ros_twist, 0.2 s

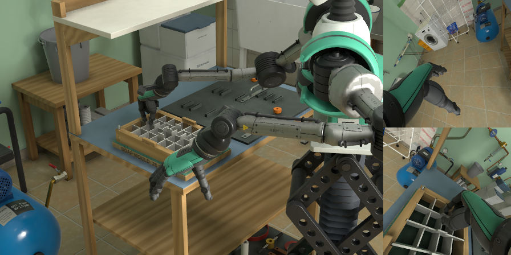R 627 -231 886, 4 0 -100, 81 -59 3, 7, tips 15 31 125, 16 61 126, 6 44 74, -10 40 66, -22 39 59. L 336 449 1069, 0 0 -100, -100 0 0, 96, tips 15 12 123, 21 -106 124, 4 -106 125, -13 -107 122, -28 -104 102. Base. Camera 46 1548 1833, 21 -86 -47, -98 -22 -3

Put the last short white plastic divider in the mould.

right_twist: {linear: {x: 0.001, y: 0.001, z: 0.050}, angular: {x: 0.00, y: 0.00, z: 0.00}}
right_gripper: {position: 0.008}
right_thumb: {thumb_x: 0.004, thumb_y: 0.007, thumb_z: -0.002}
right_index: {index_x: 0.000, index_y: 0.000, index_z: 0.000}
right_middle: {middle_x: 0.000, middle_y: 0.000, middle_z: 0.000}
right_ring: {ring_x: 0.000, ring_y: 0.000, ring_z: 0.000}
right_little: {little_x: 0.000, little_y: 0.000, little_z: 0.000}
left_twist: {linear: {x: 0.000, y: 0.000, z: 0.000}, angular: {x: 0.00, y: 0.00, z: 0.00}}
left_gripper: {position: 0.096}
left_thumb: {thumb_x: 0.000, thumb_y: 0.000, thumb_z: 0.000}
left_index: {index_x: 0.000, index_y: 0.000, index_z: 0.000}
left_middle: {middle_x: 0.000, middle_y: 0.000, middle_z: 0.000}
left_ring: {ring_x: 0.000, ring_y: 0.000, ring_z: 0.000}
left_little: {little_x: 0.000, little_y: 0.000, little_z: 0.000}
cmd_vel: {linear: {x: 0.000, y: 0.000}, angular: {z: 0.00}}
